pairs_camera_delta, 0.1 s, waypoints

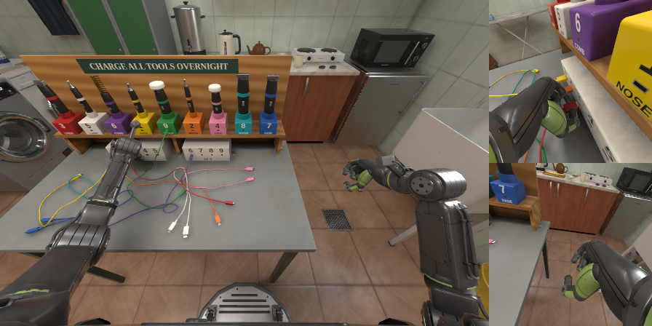R 338 59 557, -42 50 76, 28 -73 63, 17, tips 17 25 107, 17 69 107, 6 44 74, -10 40 66, -21 39 60. L -493 -20 740, 0 27 96, 100 7 -2, 6, tips 20 -32 107, 18 -60 109, 6 -46 62, -10 -44 56, -22 -42 50. Base. Head 0 46. Camera 556, 0 -70 -72

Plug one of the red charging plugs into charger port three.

R: position x=+0 y=+0 z=+0 rotation rx=+0.0 ry=-0.1 rz=+0.1 grip=+1 thumb thumb_x=+0 thumb_y=+0 thumb_z=+0 index index_x=+0 index_y=+0 index_z=+0 middle middle_x=+0 middle_y=+0 middle_z=-1 ring ring_x=+0 ring_y=+0 ring_z=+0 little little_x=+0 little_y=+0 little_z=-1 | L: position x=+0 y=+0 z=+4 rotation rx=-0.2 ry=-0.1 rz=-0.1 grip=-6 thumb thumb_x=+1 thumb_y=-22 thumb_z=-14 index index_x=+5 index_y=+21 index_z=-15 middle middle_x=+0 middle_y=+0 middle_z=+0 ring ring_x=+0 ring_y=+0 ring_z=+0 little little_x=+0 little_y=+0 little_z=-1 | base forward=+0 left=+0 turn_left=-0.1 | head pan=-0.1 tilt=-0.1
